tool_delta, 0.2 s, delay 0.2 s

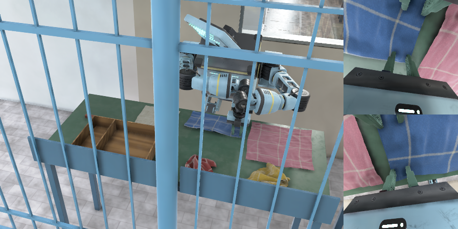R 375 1156 1579, -1 100 -4, -95 0 30, 27. L 339 1155 1477, 2 100 7, 95 1 -31, 27. Base. Camera 1170, 0 58 82, 100 0 0

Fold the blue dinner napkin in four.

R500504503500500500494 L500495503500500500493 B500500500
